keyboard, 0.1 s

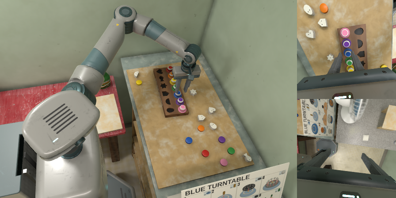R 218 548 -144, 0 100 0, 24 0 -97, 128. L 235 935 749, 0 100 0, -99 0 -17, 37. Base. Camera 1888, 5 81 59, 100 -6 0

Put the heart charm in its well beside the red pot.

L> d22 r1 s8 e2 z17
